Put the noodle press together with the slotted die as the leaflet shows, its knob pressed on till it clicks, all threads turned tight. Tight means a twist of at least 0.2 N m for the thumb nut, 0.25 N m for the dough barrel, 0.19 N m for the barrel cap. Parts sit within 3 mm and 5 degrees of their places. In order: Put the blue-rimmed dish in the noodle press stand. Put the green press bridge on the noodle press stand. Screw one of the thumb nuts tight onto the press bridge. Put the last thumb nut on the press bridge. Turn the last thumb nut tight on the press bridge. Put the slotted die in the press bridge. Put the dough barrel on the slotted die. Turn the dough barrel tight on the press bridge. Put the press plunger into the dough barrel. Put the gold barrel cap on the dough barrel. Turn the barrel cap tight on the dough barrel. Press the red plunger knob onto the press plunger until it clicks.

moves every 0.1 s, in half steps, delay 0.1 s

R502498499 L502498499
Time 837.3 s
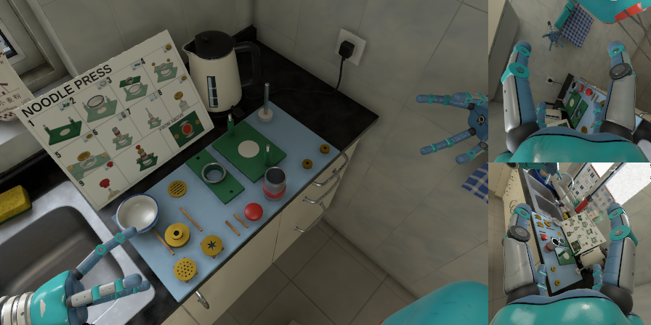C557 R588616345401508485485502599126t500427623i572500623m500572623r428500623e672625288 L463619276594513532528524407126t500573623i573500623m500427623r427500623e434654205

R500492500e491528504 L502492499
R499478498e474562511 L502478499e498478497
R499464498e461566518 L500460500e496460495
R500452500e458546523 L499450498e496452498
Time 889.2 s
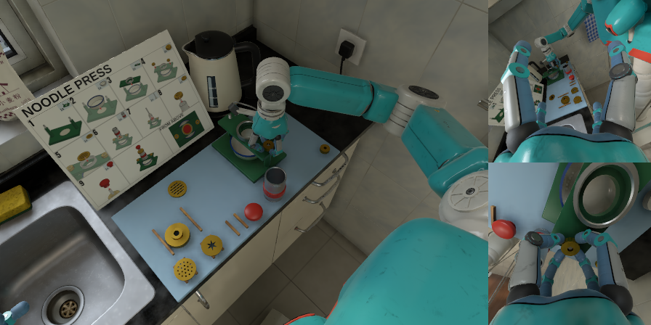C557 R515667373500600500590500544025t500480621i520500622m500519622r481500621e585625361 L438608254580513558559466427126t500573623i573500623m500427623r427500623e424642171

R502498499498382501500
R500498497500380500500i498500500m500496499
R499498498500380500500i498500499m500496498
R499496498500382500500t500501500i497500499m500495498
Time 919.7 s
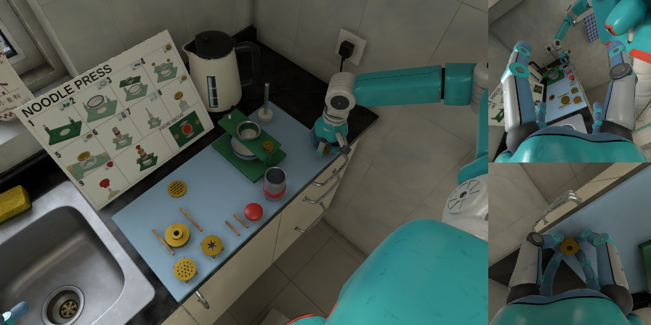C557 R557687386500600500417500556027t500480623i521500623m500520623r480500623e615605357 L438608254580513558559466427126t500573623i573500623m500427623r427500623e424642171

Rt500499500i499500500m500495500r505500500
Rt500503499i495500498m500496498r504500498
R504502502t500511496i486500493m500488494r512500494
R501488502500492500500t500516493i477500488m500481489r520500489
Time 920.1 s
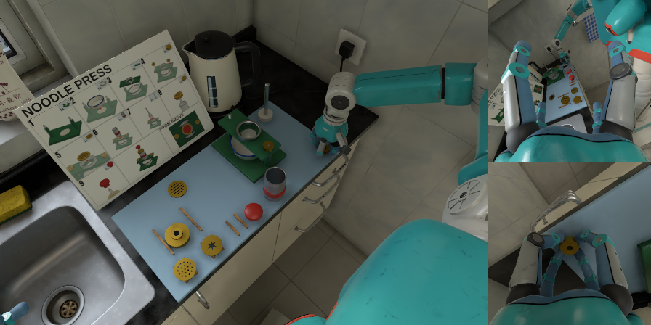C557 R557687386500600500417500556024t500480623i521500624m500517624r483500624e615605357 L438608254580513558559466427126t500573623i573500623m500427623r427500623e424642171

R495470504500482500500t500517491i475500486m500478487r522500487
R476444505500460500500t500516492i477500487
R457426506500438500500
R438422513500420500500
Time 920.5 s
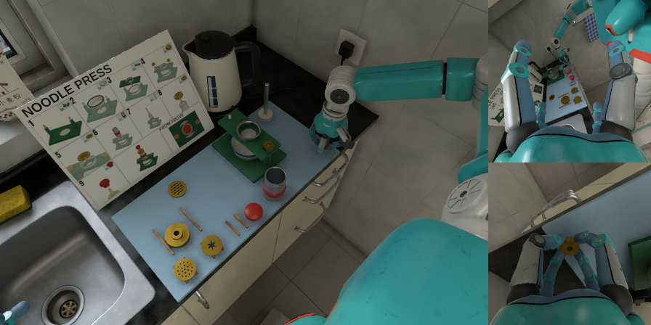C557 R555681387500600500409500542021t500482623i518500623m500516622r484500623e614602358 L439608254580513558559466427126t500573623i573500623m500427623r427500623e424642171

R423430516500410500500
R411444517502406499500
R407454518502406499500
R406462516500404500500
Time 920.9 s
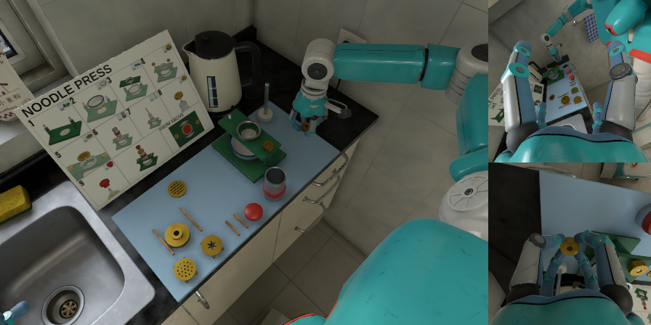C557 R538667390500600500402500479021t500482623i518500623m500516622r484500622e603603363 L438608254580513558559466427126t500573623i573500623m500427623r427500623e424642171

R404468517500402500500
R405474519500402500500
R407476518500402500500
R408480517500400500500
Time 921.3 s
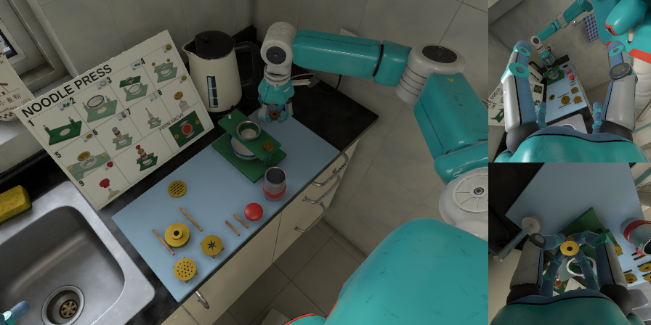C557 R520661394500600500434500425021t500482623i518500623m500516622r484500622e583607367 L438608254580513558559466427126t500573623i573500623m500427623r427500623e424642171

R407486515500400500500i477501487r521501488
R416494514500406500500
R428500513500414500500
R453504509501436502500t500516491i477501487r521501488
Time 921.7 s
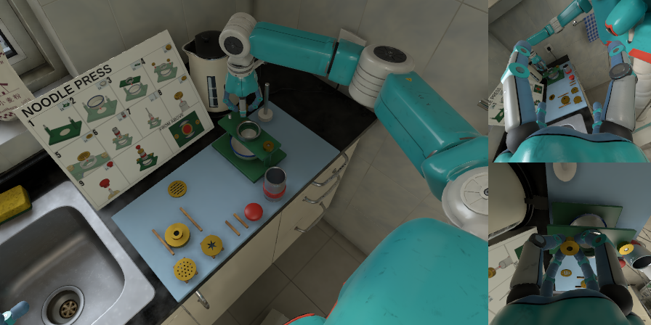C557 R498659399501600499510499401021t500482623i518500623m500516622r484500622e561606366 L438608254580513558559466427126t500573623i573500623m500427623r427500623e424642171

R476506505501458502500i477501487r520501488
R493504500503480500500i477501487r520501488
Ri477501487r520501488
Ri477502487m499479488r520502488
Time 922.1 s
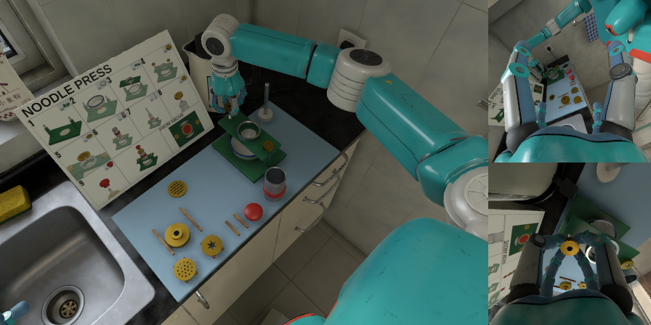C557 R491661400501600500543500410020t500483623i518500623m500516622r484500622e552606364 L438608254580513558559466427126t500573623i573500623m500427623r427500623e424642171

Ri477502487m499479488r520502488
R502498499498500501500i477502487m499479488r520502488
R502500496i477502487m499479488r520502488
R501502492i477502487m499479488r520502488
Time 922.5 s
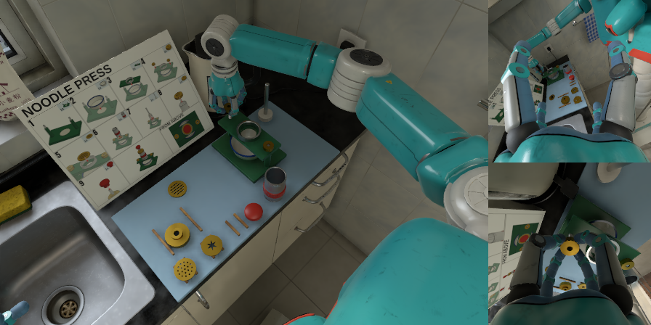C557 R491661400500600500543500410020t500483623i518500623m500516622r484500622e552606364 L438608254580513558559466427126t500573623i573500623m500427623r427500623e424642171

R501504492i477502487m499479488r520502488
R503504493i477502487m499479488r520502488
R502506496i477502487m499479488r520502488
R502508499i477502487m499479488r520502488
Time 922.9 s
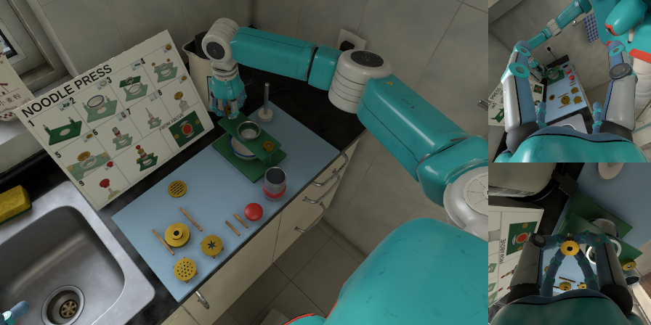C557 R491662399500600500543500410020t500483623i518500623m500516622r484500622e553607364 L438608254580513558559466427126t500573623i573500623m500427623r427500623e424642171

R502508499i477502487m499479488r520502488
R502506499i477502487m499479488r520502488
R502506499i477503487m499479488r520503488
R502496499i477503487m499479488r520503488
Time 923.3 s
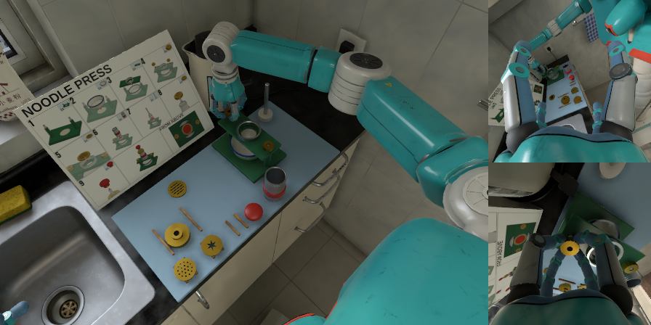C557 R491664399500600500543500410020t500483623i518500623m500516622r484500622e553608364 L438608254580513558559466427126t500573623i573500623m500427623r427500623e424642171

Ri477503488m499479489r520503489
Ri477503488m499479489r520503489
Ri477503488m499479489r520503489
Ri477503487m499479488r520503488
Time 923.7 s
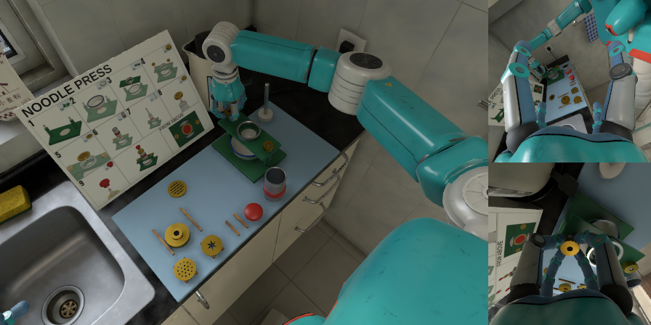C557 R491664399500600500543500410020t500483622i518500623m500516623r484500622e553608364 L438608254580513558559466427126t500573623i573500623m500427623r427500623e424642171

Ri477503487m499479488r520503489
Ri477503487m499479488r520503489
R500500500i477503487m499479488r520503489
Ri477503487m499479488r520503489
R502502499i477504487m499479488r520504489
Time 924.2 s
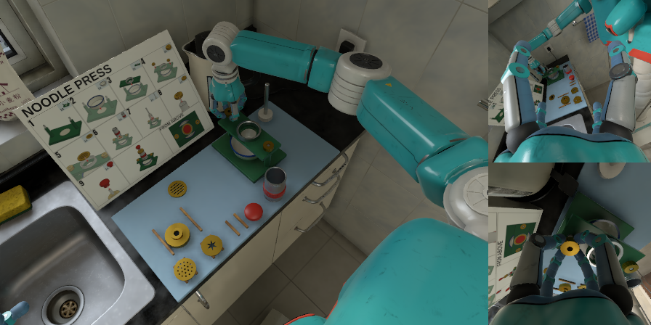C557 R491664399500600500543500410020t500483622i518500623m500517623r484500622e553608364 L438608254580513558559466427126t500573623i573500623m500427623r427500623e424642171

Ri477504487m499479488r520504489
R502502499i477504488m499479488r520504489
Ri477504488m499479488r520504489
R502500499i477504488m499479488r520504489
R502498499i477504488m499479488r520504489
R499498498i477504487m499479487r520504488
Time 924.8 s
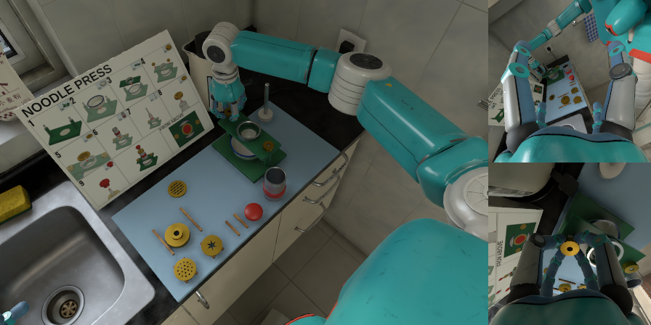C557 R491664399500600500543500410020t500483622i518500623m500516623r484500622e553608364 L438608254580513558559466427126t500573623i573500623m500427623r427500623e424642171

R500498500i477504487m499479487r520504488
R504496502i477504487m499479487r520504488
R504498499i477504487m499479488r520504488
R502500499i477504487m499479488r520504489
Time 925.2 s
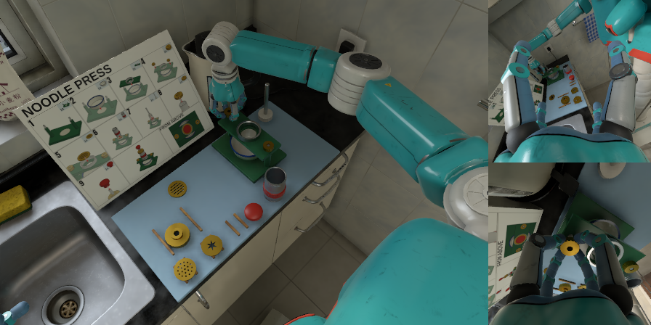C557 R491664399500600500543500410020t500483622i518500623m500516622r484500622e553608364 L438608254580513558559466427126t500573623i573500623m500427623r427500623e424642171

R500500500i477504487m499479488r520504489
R502502499i477504487m499479488r520504489
Ri477504487m499479488r520504489
R500500497i477504487m499479488r520504489
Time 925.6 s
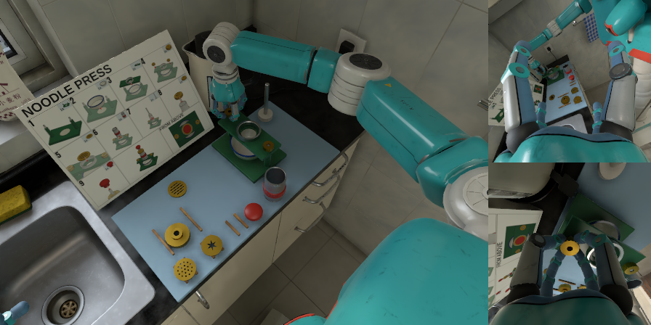C557 R491665399500600500543500410020t500483623i518500623m500516622r484500622e553608364 L438608254580513558559466427126t500573623i573500623m500427623r427500623e424642171

R500500497i477504487m499479488r520504489
R502502499i477504487m499479488r520504489
R502502499i477504487m499479488r520504489
R502502499i477504487m499479488r520504489
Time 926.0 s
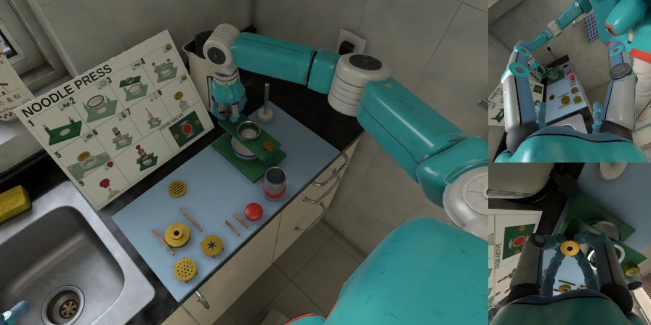C557 R491665399500600500543500410020t500483623i518500623m500516622r484500622e553609364 L438608254580513558559466427126t500573623i573500623m500427623r427500623e424642171

R500502497i477504487m499479488r520504489
R500502497i477504487m499479488r520505489
R502504499i477505487m499479488r520505489
Ri477505487m498479488r520505489
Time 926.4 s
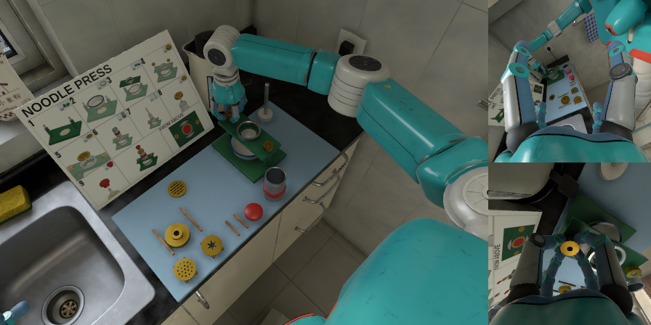C557 R491666399500600500543500410020t500483622i518500623m500516622r484500622e553609363 L438608254580513558559466427126t500573623i573500623m500427623r427500623e424642171

R502504499i477505487m498480489r520505489
Ri477505487m498480489r520505489
R502504499502500499500i477505487m498480489r520505489
Ri477505487m498479488r520505488
Ri477505487m498479489r520505489
R500498500i477505487m498480489r520505489
Ri477505487m498480489r520505489
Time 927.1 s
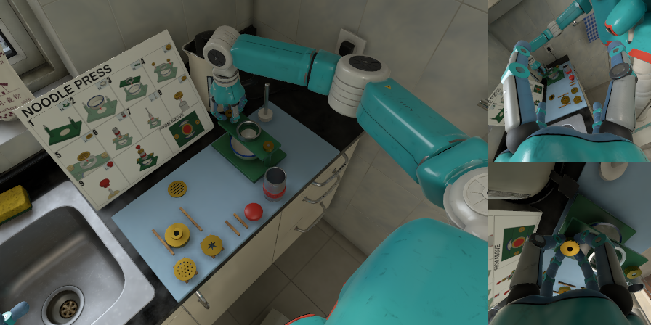C557 R491666399500600501544501410020t500483622i518500623m500516622r484500622e553609363 L438608254580513558559466427126t500573623i573500623m500427623r427500623e424642171

Ri477505487m498478488r520505489
Ri477505487m498479488r520505489
Ri477505487m498479488r520505489
Ri477505487m498479488r520505489
R500500500i477505487m498479488r520505489
R500502500i477505487m498479488r520505489
R502504499i477505487m498479488r520505489
R502506499i477505487m498480489r520505489
Ri478505487m498479488r520505489
R500498500i478505487m498479488r520506489
Ri478506487m498479488r520506489
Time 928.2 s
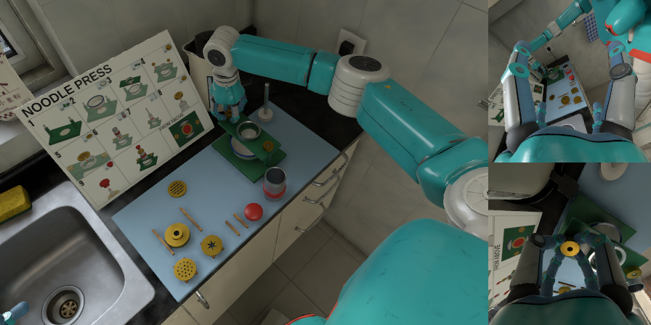C557 R491666399500600501544501410020t500483622i518500623m500516622r484500622e553609363 L438608254580513558559466427126t500573623i573500623m500427623r427500623e424642171

Ri478506487m498479488r520506489
Ri478506487m498480489r520506489
Ri478506488m498479489r520506489
Ri478506488m498479489r520506489
R502498499500502500500t500516491i476506486m498475485r521506488
R500498500501536502500t500520488i471505481m498470480r527505483
R500498500501578502500t500521487i470505480m498470479r527505482
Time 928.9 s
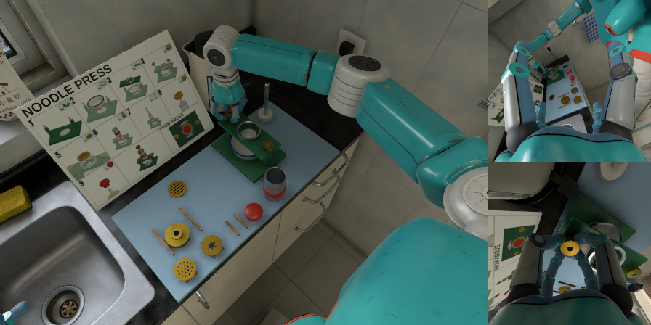C557 R491666399501600501543501410020t500483622i518500623m500517623r484500622e553609363 L438608254580513558559466427126t500573623i573500623m500427623r427500623e424642171

R500498500500602500500i470505480m498470479r528505482
R500498500500608500500i470505480m498470479r527505482
R501498502501606502500i470505480m498471481r527506482
R501498502501606502500i470505480m498471480r527506482
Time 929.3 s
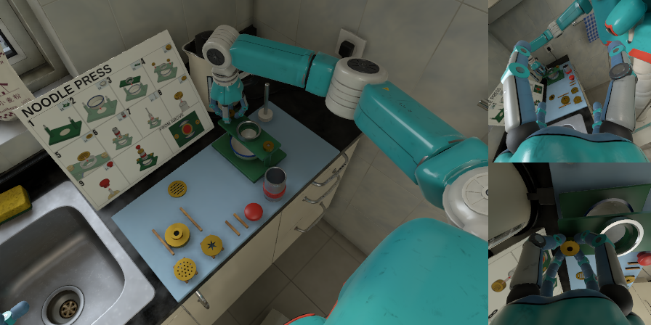C557 R491666399501600500476500403020t500483622i518500623m500516622r485500622e552610363 L438608254580513558559466427126t500573623i573500623m500427623r427500623e424642171

R501498502500608500500i470506480m498471480r527506482
R501498502500608500500i470506480m498471480r527506482e496502498
R501498502500606500500i470506480m498471480r527506482
R503498500500608500500i470506480m498471480r527506482
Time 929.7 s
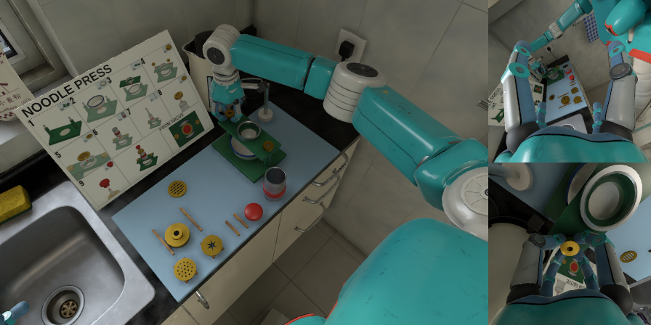C557 R491666400501600499414500450020t500483622i518500623m500516622r485500622e551612362 L438608254580513558559466427126t500573623i573500623m500427623r427500623e424642171

R502498499503608500500i470506480m498471480r527506482
R502498499503608500500i470506480m498471480r527506482
R502498499500608500500i470506480m498470480r527506482
R502498499498606501500i470506480m498471480r527506482e500504500
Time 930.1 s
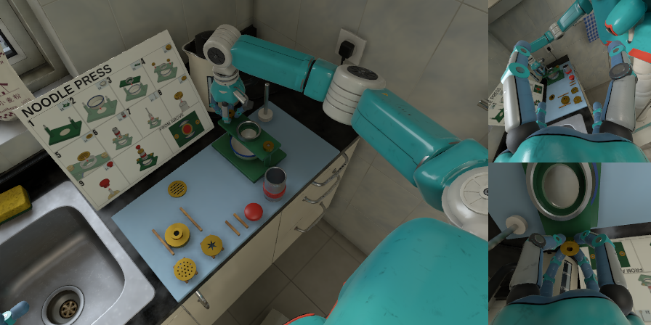C557 R491666400500600500404500528020t500483622i518500623m500516622r484500622e551614362 L438608254580513558559466427126t500573623i573500623m500427623r427500623e424642171

R502498499501606502500i470506481m498471480r527506482
R502498499501608502500i470506481m498471480r528506482
R502498499500608500500i470506481m498470480r527506482
R500498497500606500500i470506481m498471480r527506482
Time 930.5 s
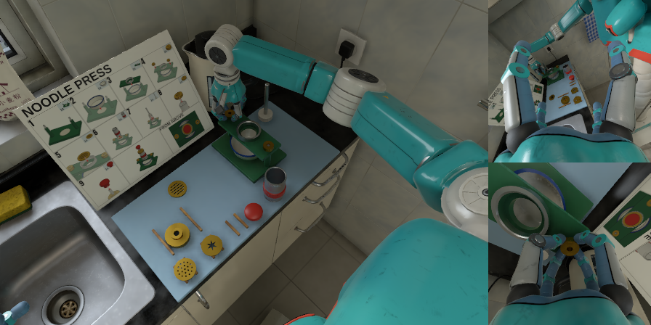C557 R491666400499600499454500589020t500483622i518500623m500516622r484500622e552615362 L438608254580513558559466427126t500573623i573500623m500427623r427500623e424642171

R500498497501606502500i470506481m498471480r527506482
R500498497501606502500i471506481m498471480r528506482
R500498497500608500500i471506481m498471481r528506482
R499498498500608500500i471506481m498471481r528506482e496506495
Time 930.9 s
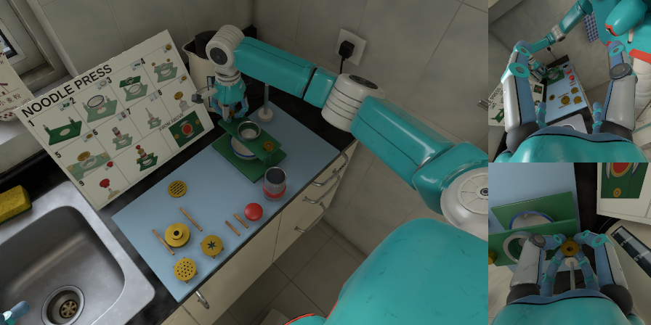C557 R491666400499600500531501595020t500483622i518500623m500516622r484500622e552618361 L438608254580513558559466427126t500573623i573500623m500427623r427500623e424642171

R499498498501608502500i471506481m498471481r528506482
R499498498501608502500t500518489i474505484m498475484r525505484
R499498498500606500500t500508496i488503495m499489495r511503495
R499498498500600500500t500499500i501500500m500501500r499500500
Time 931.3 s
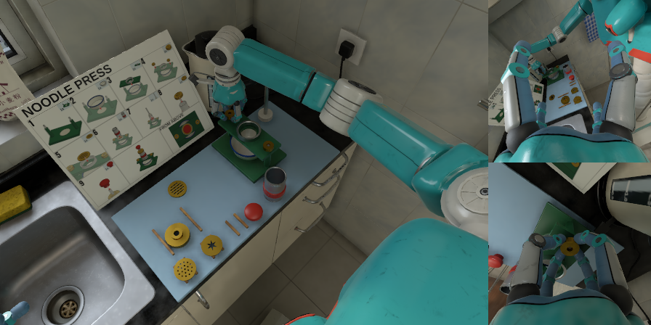C557 R491667399499600501590501543020t500483622i518500623m500516622r484500622e551620359 L438608254580513558559466427126t500573623i573500623m500427623r427500623e424642171

R499498498502534499500t500498500i502500500m500502500r498500500
R499498498502450499500t500497500i503500500m500502500r497500500
R500496500500404500500t500497500m500502500r497500500
R501494502500394500500t500498500r498500500e507484510
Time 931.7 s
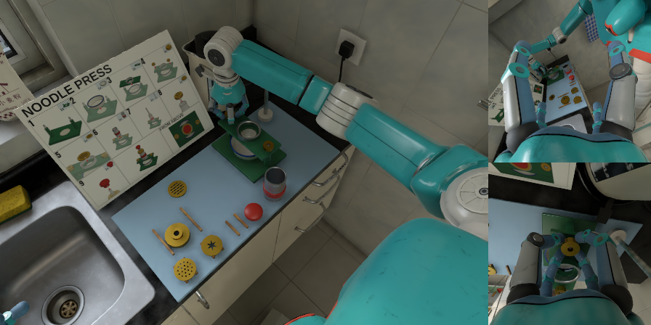C557 R491667399500600501599500513025t500481622i520500623m500519623r482500623e550621359 L438608254580513558559466427126t500573623i573500623m500427623r427500623e424642171

R502496499499394498500
R502496499499394498500
R502496499500392500500
R502496499500392500500
